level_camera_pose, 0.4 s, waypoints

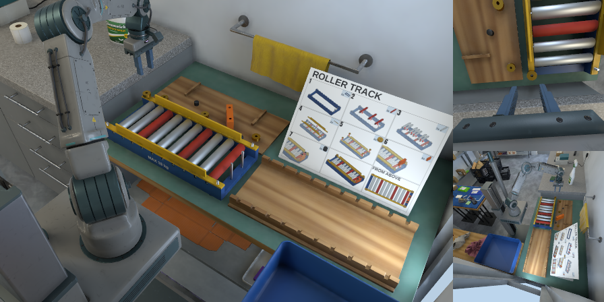R -266 734 1142, 0 100 0, -56 0 -83, 40. Base. Camera 912, 1 70 71, 100 -1 0
R433684535500600500444500417040 B500500500

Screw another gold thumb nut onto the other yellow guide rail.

R442681543500600500510500400040
